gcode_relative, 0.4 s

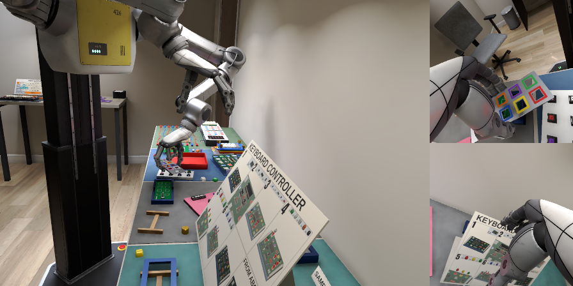R 623 -97 355, 5 2 -100, 91 41 6, 104, tips 9 -10 133, 25 112 135, 7 113 135, -11 113 131. L 350 85 83, 0 -2 -100, 36 93 -2, 54, tips 13 -15 134, 26 -85 136, 7 -86 135, -11 -46 62. Base. Camera 1036 -698 480, -51 81 -28, 84 54 6

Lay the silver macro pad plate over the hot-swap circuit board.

T1 G91 G1 X0.0 Y-2.8 Z-0.1
T2 G91 G1 X26.2 Y-62.7 Z-11.3 A0.4 B-0.2 C-24.0 S39.2
